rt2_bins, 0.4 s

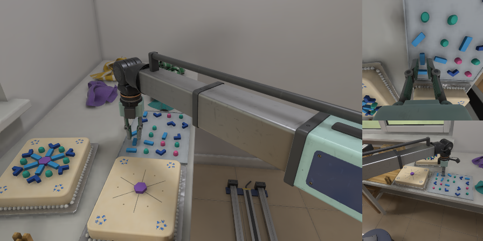R 863 162 44, 0 0 -100, -49 -87 0, 20. Base. Camera 208 379 538, 72 -44 -54, -51 -86 3

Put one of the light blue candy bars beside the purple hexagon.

0 128 129 113 128 128 128 202 128 128 128
